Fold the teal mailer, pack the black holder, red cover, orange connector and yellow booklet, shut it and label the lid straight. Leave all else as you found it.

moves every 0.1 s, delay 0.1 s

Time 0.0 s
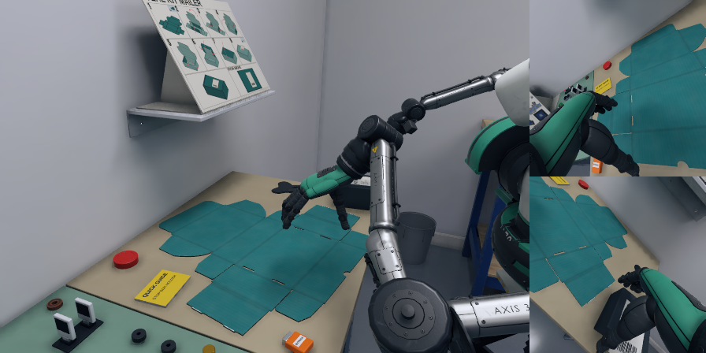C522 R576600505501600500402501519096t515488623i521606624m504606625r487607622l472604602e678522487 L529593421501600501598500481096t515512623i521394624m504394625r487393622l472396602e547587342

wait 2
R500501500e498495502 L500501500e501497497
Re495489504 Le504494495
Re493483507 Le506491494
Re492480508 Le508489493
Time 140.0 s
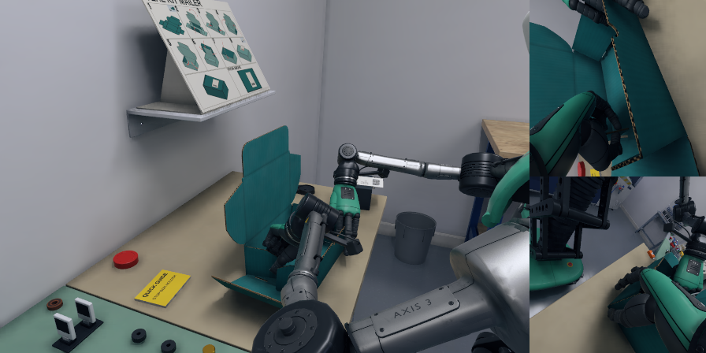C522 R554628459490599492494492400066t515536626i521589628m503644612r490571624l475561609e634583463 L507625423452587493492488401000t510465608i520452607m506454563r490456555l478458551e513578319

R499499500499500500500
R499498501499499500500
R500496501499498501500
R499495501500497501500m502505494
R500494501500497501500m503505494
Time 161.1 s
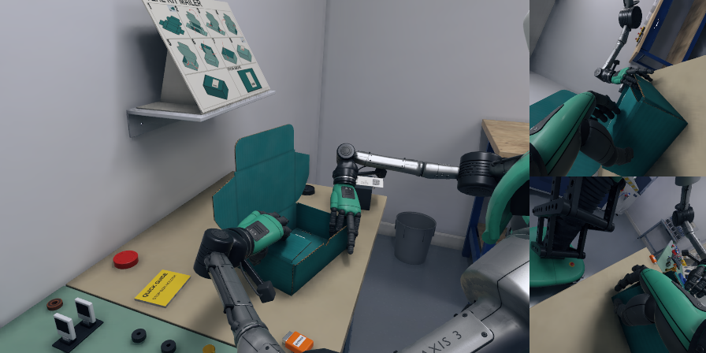C522 R554628460487599491502491400048t515553618i520586627m504646609r488557621l475561609e633582462 L505610421506575566431551449061t515491625i521414625m504415625r488415622l472413609e516579303

Rm500498501
Rm500500499 L500501501499500500500t500498500i500504500m500503500r500503500l500504500
L501503501497499502500t500492500i500509500m500508500r500508500l500509500
Rm500503497 L501505502496499504500t500488500i500513500m500512500r500512500l500511500
Rm500503498 L501507503495499505500t500489500i500512500m500510500r500505500l500506500
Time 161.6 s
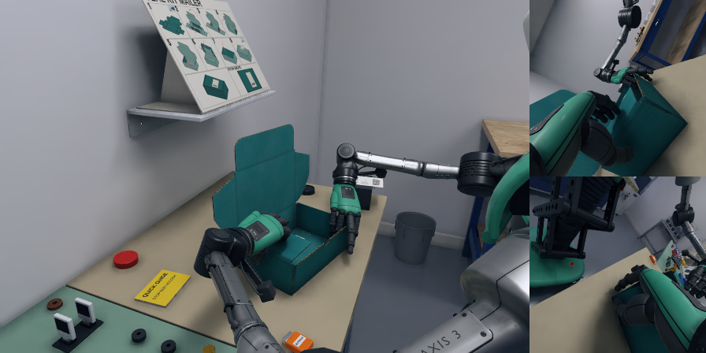C522 R554628460487599491502491400047t515553618i520586627m504645609r488557621l475561609e633582462 L505610422506576565431550448057t515488625i521415625m504419625r488419622l472418609e516578304

L501507503494499504500t500497500i500499500m500505500r500505500l500504500
Rm500500501 L502508502494498504500t500496499i500502500m500500499
L501507502494497505500t501496499i500504500m500499500
Rm499498503 L501508501494497505500t501495499i500507499m500501500r500503500l500502500
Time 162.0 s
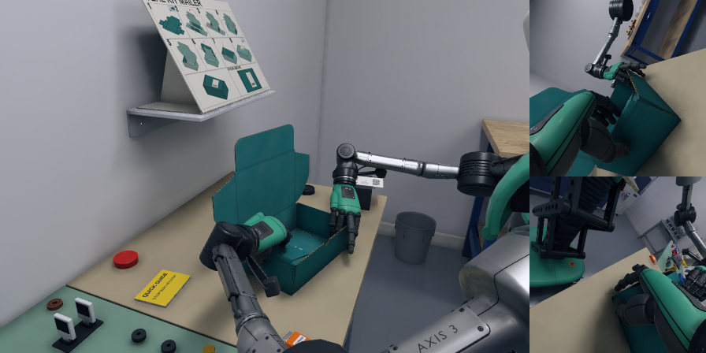C522 R554628460487599491502491400049t515553618i520586627m504648607r488557621l475561609e633582462 L506613422500580559429541443041t515480624i520420625m504428625r488427622l472426609e514577304

L501507502494497505500t501495499m500502500r500503500l500503500
L500508502494497504500m500503500r500503500
Rm500504495 L500508502494496504500t501495500i501503500
Rm500505494 L500508501495496504500l501501500e496492501
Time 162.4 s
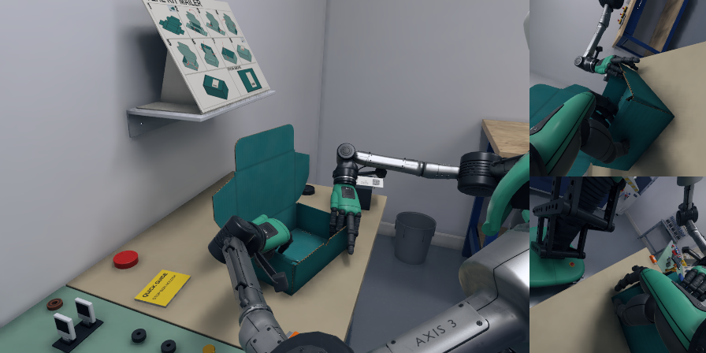C522 R554628460487599491502491400049t514553618i520586627m504648609r488556621l475561609e633582462 L506616422492585552429532437035t515477624i520425625m504429625r488430622l472428609e513574304

Rm500505494 L500508501495497505500t501496500i500504500m500501500r500501500l501502500
Rm500503495 L500508501494497505500t501494499i500505500m500502500r500502500
Rm500499501 L500507502494497504500t501493499i500505500m500503500r500503500l500502500
Rm500494506 L499507501496497503500t501491498i500505499m500503499l500502500
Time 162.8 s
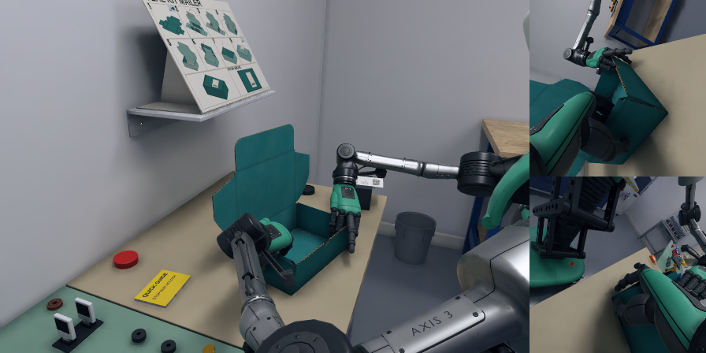C522 R554628460487599491502491400051t515553618i520586627m504653602r488557621l475561609e633582462 L505619422483588545430522432031t515475624i521428625m504431625r488432622l473430609e512572305

L499507502497498503500t501490498i500505499m500503499r500502500l500502500
L499508502497498503500t501493499l500502500
L500507502497498502500t501497500i500502500m500501500
L500506502498499501500t501499500i500500501
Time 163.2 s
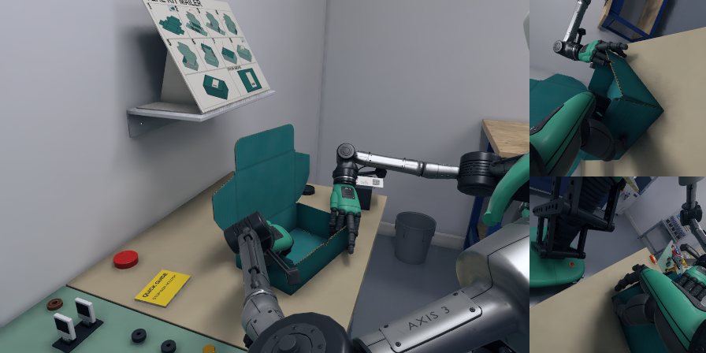C522 R554628460487599491502491400049t515553618i520586627m504648607r488556621l475561609e633582462 L505621422478589540432515428025t515472623i521431624m504434624r488435622l473433609e511571306

Lt501500501m500500501
Lt502500500i500500501
Lt501500500
Lt501500500
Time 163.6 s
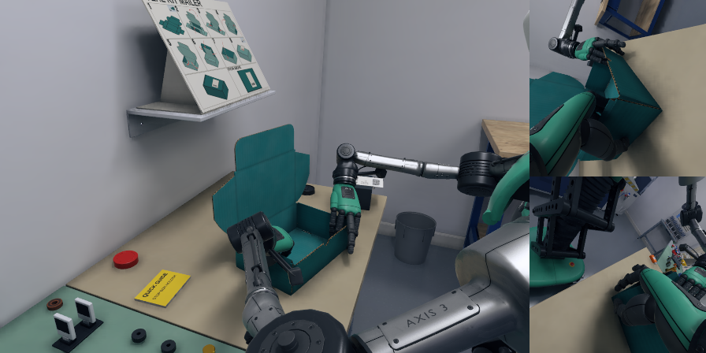C522 R554628460487599491502491400048t515553618i520586627m504648607r488557621l475561609e633582462 L505622423477590538433513427029t515474624i521429626m504432625r488435622l473433609e511571307

L499501500t501492498i500505498m500502499
L499501499500500501500t502479494i500511497m500506498
L498501498t502478493i500511497
Lt502479494i499512497m500508498r500502500l500502500
L499499499501500501500t503480494i499513497m501509498r500503500
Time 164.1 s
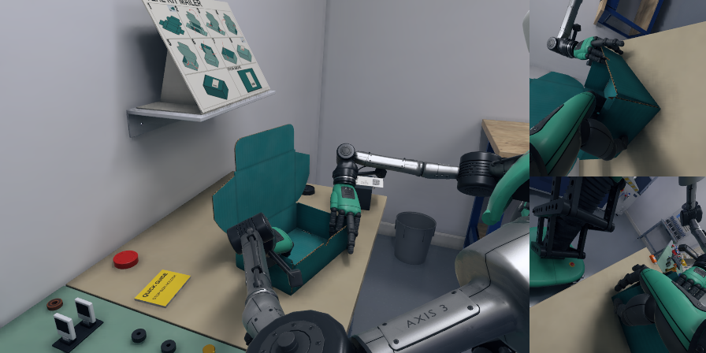C522 R554628460487599491502491400048t515553618i520586627m504648607r488556621l475561609e633582462 L504623422476589538433512427021t515469623i521431625m504434625r488435622l472433609e511571306

L499499499t503480493i499514496m501510497l500502500
L499499499501500501500t503478492i500514496m501510496r500503500l500502500
L498499499t504478492i500514496m500511496r500504498l500503500
L498499498t504477492i500514496r500505498
